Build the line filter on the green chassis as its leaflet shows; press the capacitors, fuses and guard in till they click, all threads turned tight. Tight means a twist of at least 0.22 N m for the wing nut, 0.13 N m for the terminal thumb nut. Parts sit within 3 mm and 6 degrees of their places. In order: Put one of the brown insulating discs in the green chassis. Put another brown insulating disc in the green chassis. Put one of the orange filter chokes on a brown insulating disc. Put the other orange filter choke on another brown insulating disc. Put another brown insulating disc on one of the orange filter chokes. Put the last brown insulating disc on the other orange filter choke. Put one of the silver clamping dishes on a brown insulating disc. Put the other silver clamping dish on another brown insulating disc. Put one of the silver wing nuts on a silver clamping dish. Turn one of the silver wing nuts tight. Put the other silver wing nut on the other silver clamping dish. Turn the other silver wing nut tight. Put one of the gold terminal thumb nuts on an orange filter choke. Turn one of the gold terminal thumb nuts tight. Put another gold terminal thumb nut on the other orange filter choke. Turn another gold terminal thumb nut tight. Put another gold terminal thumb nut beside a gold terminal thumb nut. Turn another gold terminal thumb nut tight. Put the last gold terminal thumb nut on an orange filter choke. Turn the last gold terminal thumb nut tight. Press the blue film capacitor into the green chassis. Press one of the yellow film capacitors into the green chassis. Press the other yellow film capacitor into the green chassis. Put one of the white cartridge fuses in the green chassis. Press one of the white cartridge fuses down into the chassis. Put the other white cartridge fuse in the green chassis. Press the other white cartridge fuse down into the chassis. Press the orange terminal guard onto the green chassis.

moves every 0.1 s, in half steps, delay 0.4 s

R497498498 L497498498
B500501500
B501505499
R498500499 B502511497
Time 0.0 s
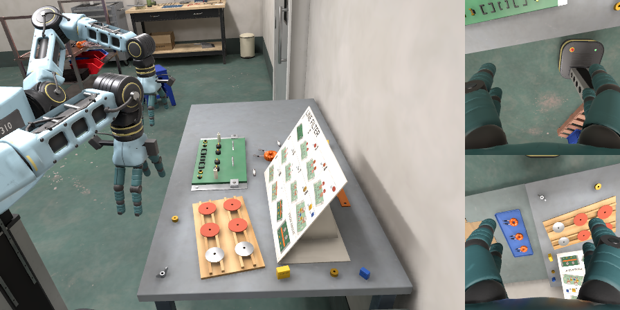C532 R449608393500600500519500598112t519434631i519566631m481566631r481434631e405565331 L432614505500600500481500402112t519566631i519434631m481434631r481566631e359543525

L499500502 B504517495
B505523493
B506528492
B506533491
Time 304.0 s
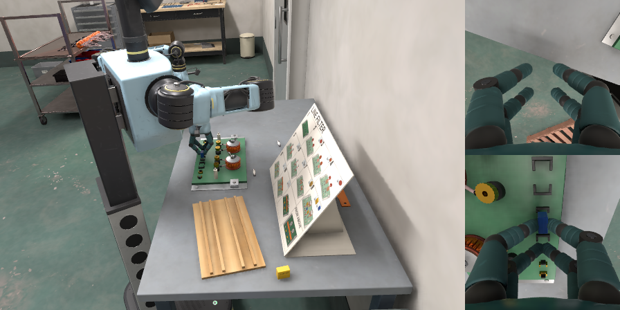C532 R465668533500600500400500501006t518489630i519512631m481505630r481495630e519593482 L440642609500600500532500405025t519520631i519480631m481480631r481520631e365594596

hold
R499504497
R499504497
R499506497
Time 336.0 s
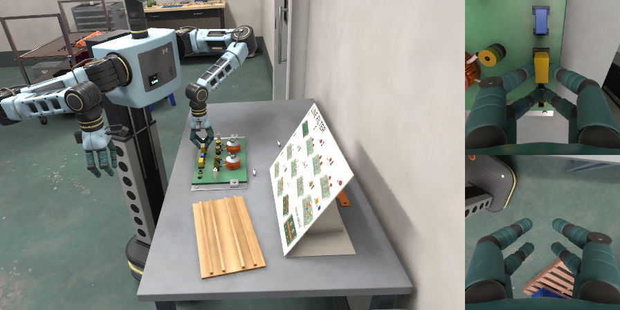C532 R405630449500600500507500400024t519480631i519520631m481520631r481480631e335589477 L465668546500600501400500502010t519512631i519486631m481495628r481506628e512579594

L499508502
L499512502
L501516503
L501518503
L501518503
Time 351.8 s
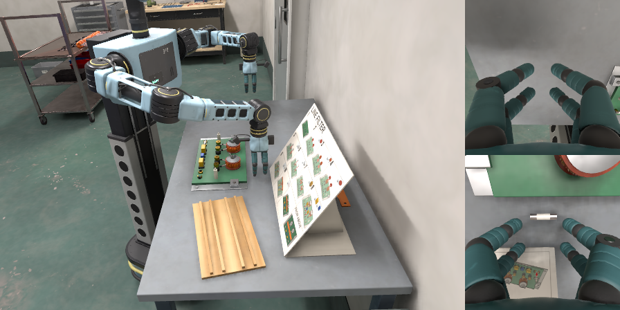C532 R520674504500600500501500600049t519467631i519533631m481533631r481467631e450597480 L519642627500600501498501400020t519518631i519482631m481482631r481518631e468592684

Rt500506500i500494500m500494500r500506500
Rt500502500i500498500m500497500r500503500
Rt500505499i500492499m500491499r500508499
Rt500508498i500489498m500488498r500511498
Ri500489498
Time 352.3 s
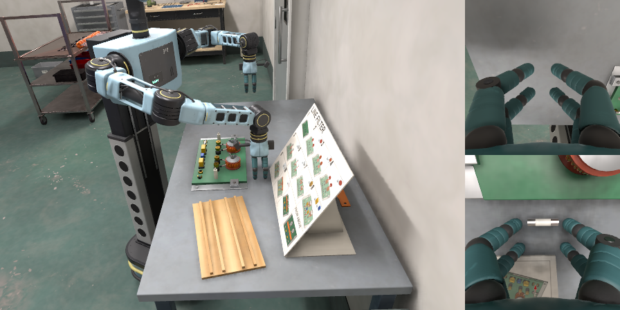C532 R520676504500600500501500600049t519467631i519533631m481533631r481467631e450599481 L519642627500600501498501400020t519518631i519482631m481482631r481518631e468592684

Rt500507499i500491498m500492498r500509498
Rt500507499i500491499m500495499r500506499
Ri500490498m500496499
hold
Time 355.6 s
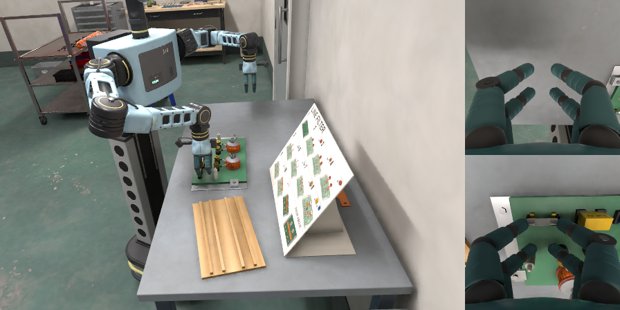C532 R470669500500600499502501600034t519475630i519525631m481515629r481484629e416591451 L518642627500600501498501400020t519518631i519482631m481482631r481518631e468592684

Rt500495500i500506500m500511502r500489502
Rt500498500i500503500m500511502r500489502
Ri500501500m500509501
Rr500495501
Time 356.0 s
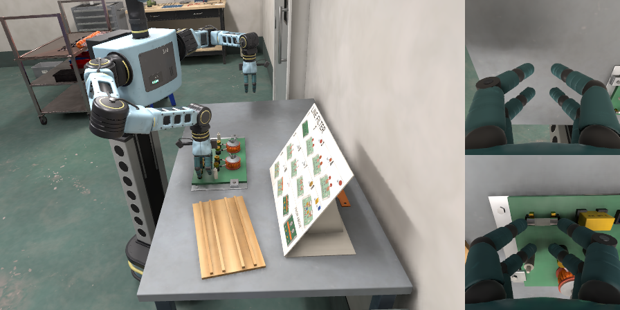C532 R470670500500600499502501600038t519473631i519527631m481517629r481483629e416591451 L518642627500600501498501400020t519518631i519482631m481482631r481518631e468592684

R498496499
R498492499
R497488501r500499500
R497488501r500499500
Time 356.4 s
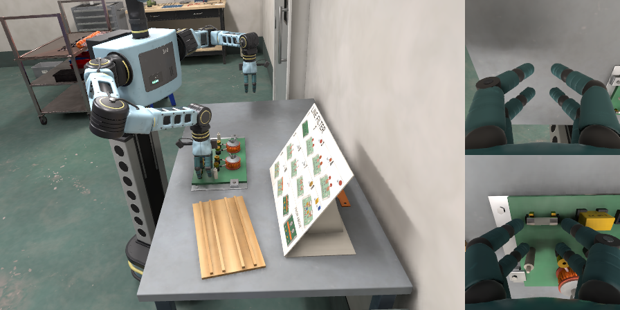C532 R470670500500600499502501600045t519470631i519531631m481528630r481472631e416591451 L518642627500600501498501400020t519518631i519482631m481482631r481518631e468592684

hold
Rm500501500
hold
hold
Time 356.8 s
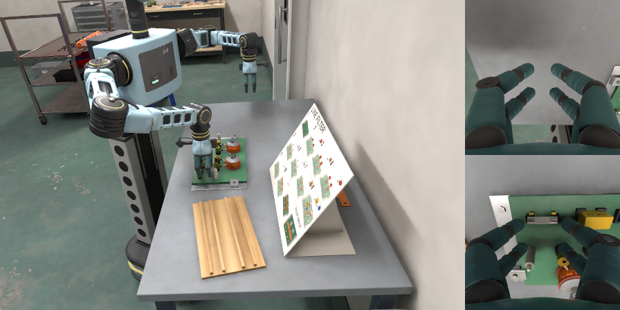C532 R470669500500600500502500600045t519470631i519531631m481530630r481470631e416590451 L518642627500600501498501400020t519518631i519482631m481482631r481518631e468592684

R497498498t500504500i500495500m500496500r500505500
R496498500t500510500i500489500m500490500r500511500
Rt500511500i500488500m500489501r500512500
Rt500511500i500488500m500489500r500511500
Rt500504500i500495500m500496500r500505500
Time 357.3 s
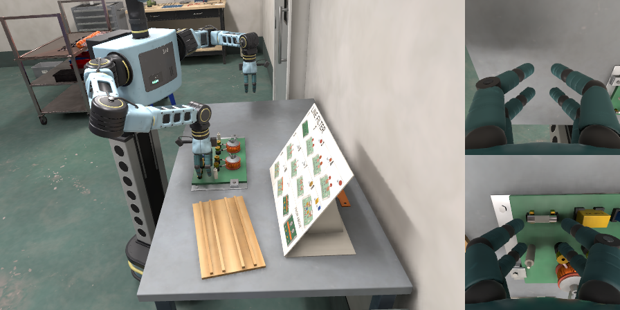C532 R470668500500600500502500600043t519471631i519530631m481530630r481471631e416590451 L518642627500600501498501400020t519518631i519482631m481482631r481518631e468592684

Rt500504500i500496500m500495500r500504500
Rt500502499i500496498m500497499r500504498
Rt500504498i500492497m500493497r500507497
Rt500504498i500492497m500494497r500507497
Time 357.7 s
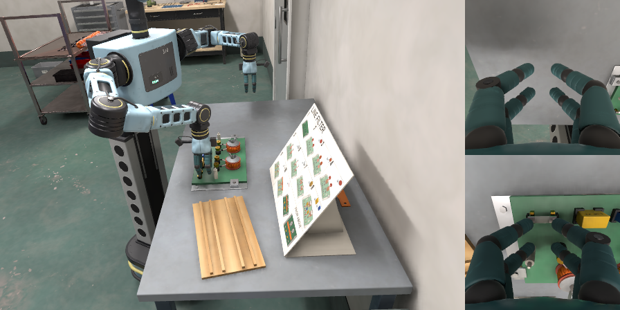C532 R470668500500600499502501600019t519482631i519518631m481518631r481483631e416590451 L518642627500600501498501400020t519518631i519482631m481482631r481518631e468592684

Ri500492497m500494498r500506498
Rm500497499r500503499
R498500496
hold
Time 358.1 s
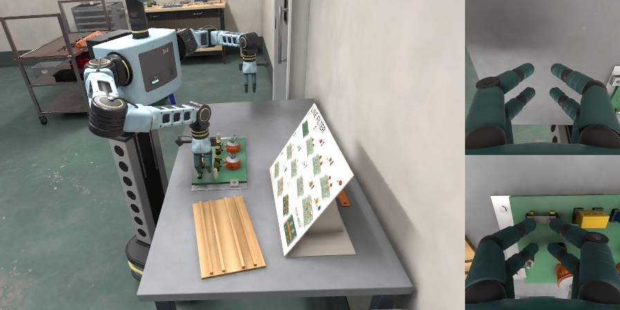C532 R470668500500600500502500600014t519486629i519516630m481512629r481489629e416590451 L518642627500600501498501400020t519518631i519482631m481482631r481518631e468592684

R498500499
hold
hold
Ri500494498
hold
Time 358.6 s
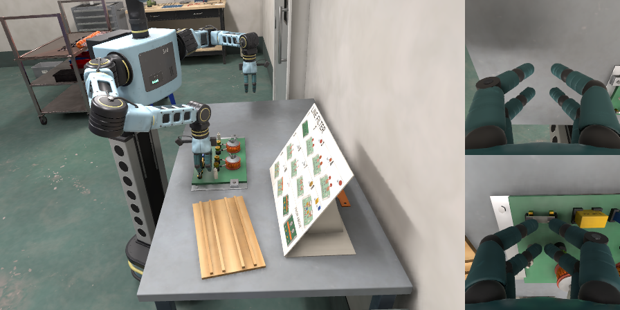C532 R470668500500600500502500600012t519487629i519515630m481510628r481492628e416590451 L518642627500600501498501400020t519518631i519482631m481482631r481518631e468592684

R498504496
R497516494
R495526492502498501500
R495524492
hold
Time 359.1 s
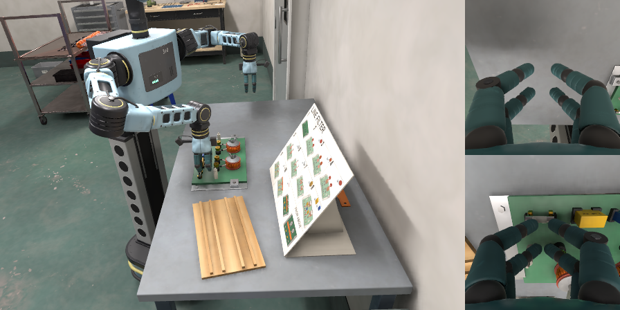C532 R470668501500600500502500600011t519487629i519515630m481510628r481492628e416590451 L518642627500600501498501400020t519518631i519482631m481482631r481518631e468592684

hold
R494502494 L506490478500510500500t500502500i500498500m500498500r500502500
R492490493t500498502i500494499m500501501r500499501 L517478452500522500500t500505500i500495500m500495500r500505500
R488470486t500496502i500498500m500504502r500495502 L534462415500542500500
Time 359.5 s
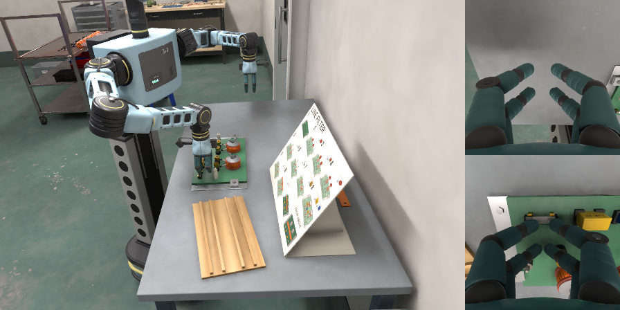C532 R470670500499600500501500600012t519488628i519516630m481510628r481492628e416591451 L518642628500600501498501400020t519518631i519482631m481482631r481518631e468592684

R477450472t500495502i500501501m500507503r500491503 L545448387500556500500
R447436444t500496501i500503501m500507502 L552440368500566500500
R416434414t500497501 L557436360498570499500
R391436390m500503501 L556436357498572499500e613420386
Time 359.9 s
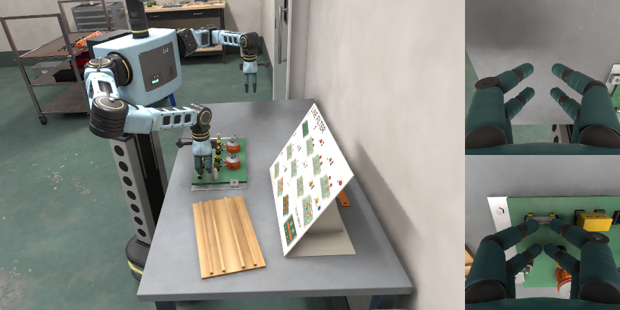C532 R469669500499600501501499600013t519487629i519516630m481510628r481491628e415590450 L520640623500600501491501400026t519521631i519479631m481479631r481521631e475588681

R381442379500500500500r500498500 L556434354498572499500e597422374
R378446375r500499500 L557436355498574499500
R378448375 L559436356498574499500
R378448375 L562436355496574500500
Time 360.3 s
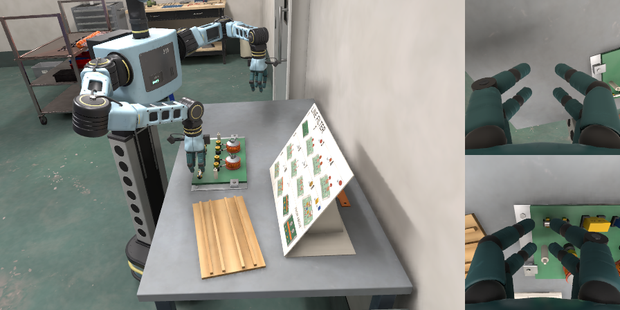C532 R460659490500600501501499600019t519482631i519517631m481517631r481483631e395585446 L530630601499600502454501411030t519523631i519477631m481477631r481523631e497575666

R383450380 L561436357496572500500
R400458402e397510565 L560438359496572500500
R423468425e435514548 L557440364497570498500
R455482458e470508524 L548450387498558496500
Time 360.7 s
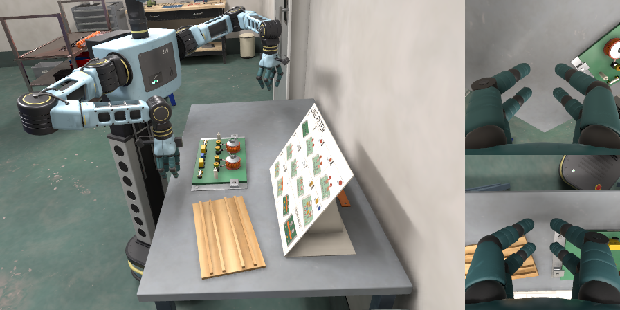C532 R440650468501600501501499600019t519482631i519517631m481518631r481482631e362584453 L540619576499600502421501439030t519523631i519477631m481477631r481523631e510565642

R479492481e490502508 L535464416499544497500
L520480454
L509490484499512497500
hold
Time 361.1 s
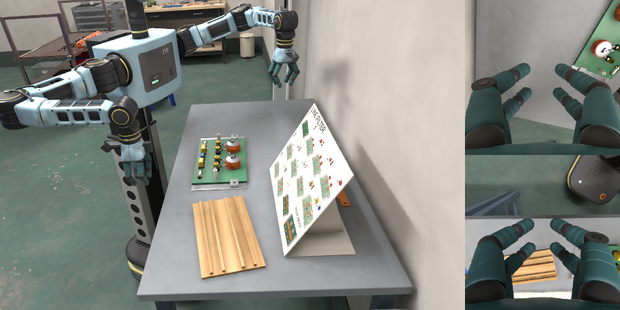C532 R424643452501600501501499600019t519482631i519517631m481518631r481482631e348585462 L550609552498600501403499476030t519523631i519477631m481477631r481523631e513561615

hold
L500500504498500499500
hold
L499500502
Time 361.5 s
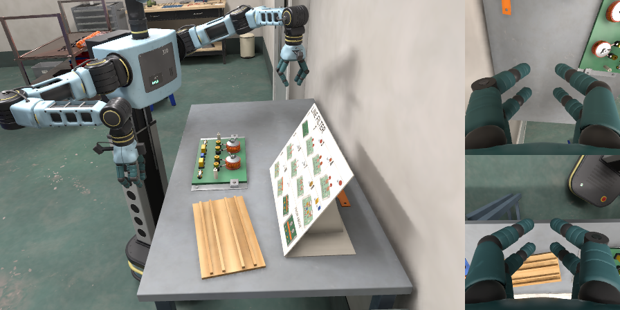C532 R423642450500600501501499600019t519482631i519517631m481518631r481482631e347585463 L553605543499600502400499491030t519523631i519477631m481477631r481523631e512561607

R501498503 L500500504
hold
hold
R500498504
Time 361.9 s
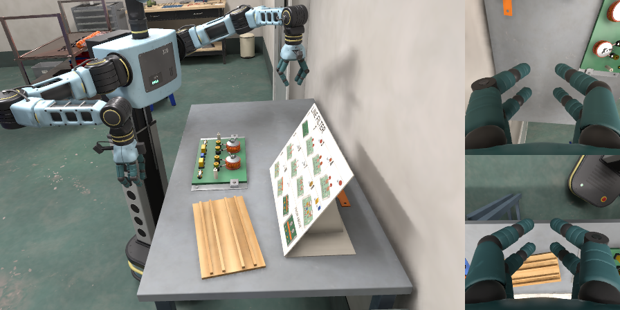C532 R423642450500600500501500600019t519482631i519517631m481518631r481482631e347585463 L554605544500600501400500491030t519523631i519477631m481477631r481523631e512561607

hold
hold
B502498500
B507492498
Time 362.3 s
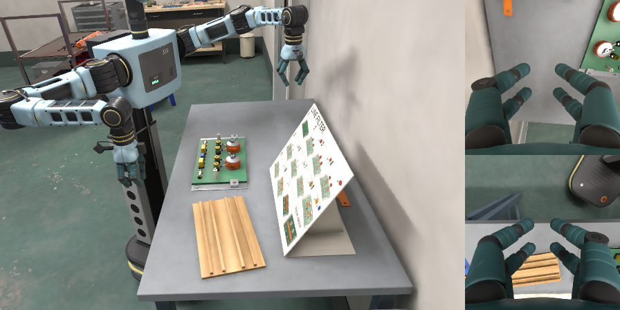C532 R423642451500600500501500600019t519482631i519517631m481518631r481482631e347585462 L554605544500600501400500491030t519523631i519477631m481477631r481523631e512561607

B516484495
B524475492
L501502491 B532466490
B538459488
B543455487
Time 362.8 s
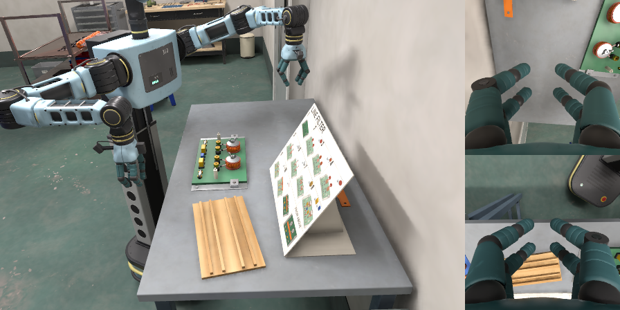C532 R423641448500600500502500600019t519482631i519517631m481518631r481482631e348585459 L554605540500600500400500491030t519523631i519477631m481477631r481523631e514561602

B545452486
B547450485
R498498503 B547450485
B545453486
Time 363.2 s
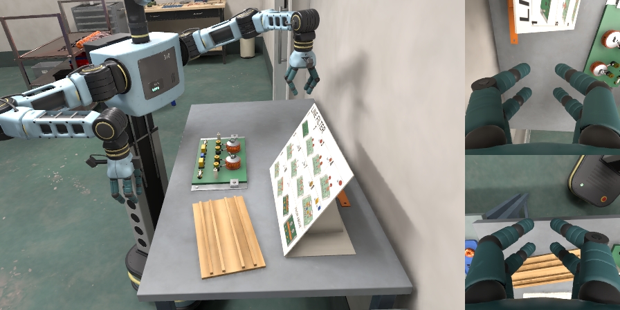C532 R425642425500600500505500600019t519482631i519517631m481518631r481482631e350585439 L559605513500600501400500495030t519523631i519477631m481477631r481523631e520561578

B541456487
B536461489
B530468491
B522477493
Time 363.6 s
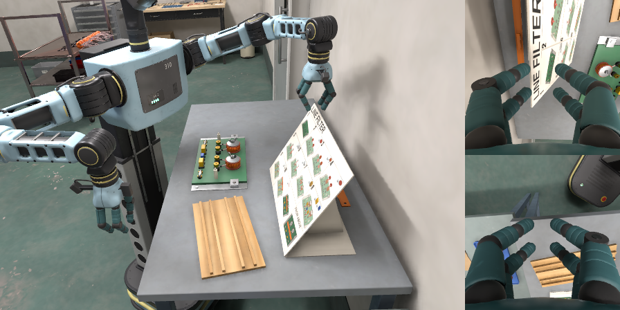C532 R426642397500600501509499600019t519482631i519517631m481518631r481482631e351585415 L563605479500600501400500499030t519523631i519477631m481477631r481523631e527561547

B514486495
hold
hold
hold
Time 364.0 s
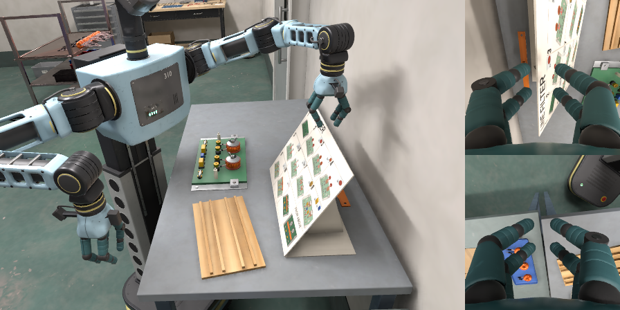C532 R425643378500600501512499599019t519482631i519517631m481518631r481482631e351585399 L565605456500600501400500502030t519523631i519477631m481477631r481523631e531561526

hold
hold
hold
hold
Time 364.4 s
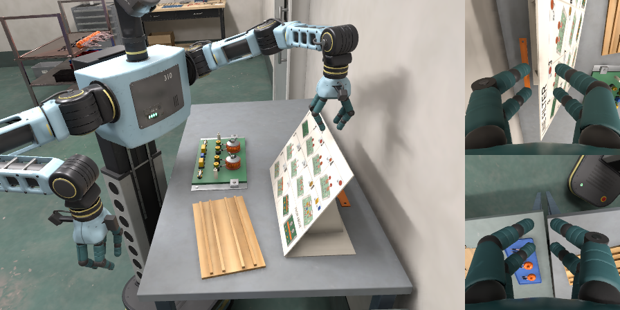C532 R425642377500600500512500599019t519482631i519517631m481518631r481482631e351585397 L566605456500600501400500502030t519523631i519477631m481477631r481523631e532561523

hold
L499500506
L501512505
L503528506498498499500
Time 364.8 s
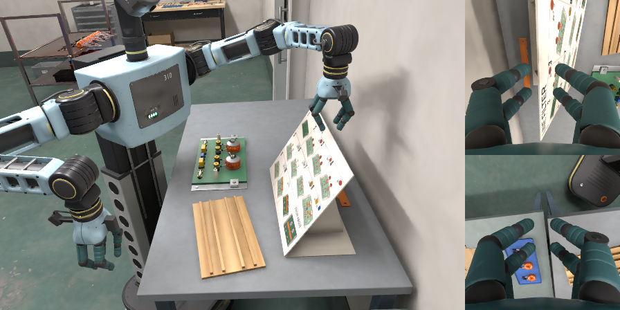C532 R425642376500600501512499599019t519482631i519517631m481518631r481482631e351585397 L566605454500600501400500502030t519523631i519477631m481477631r481523631e531561523

L503542506
L503546506497498501500
L501538505
L500528504
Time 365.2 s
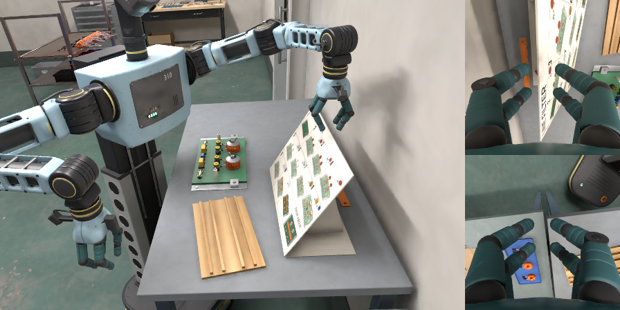C532 R425642377500600500512500599019t519482631i519517631m481518631r481482631e351585397 L566607455500600501400500502030t519523631i519477631m481477631r481523631e532562523

hold
L498506503
hold
Lt500494500i500505500m500505500r500495500
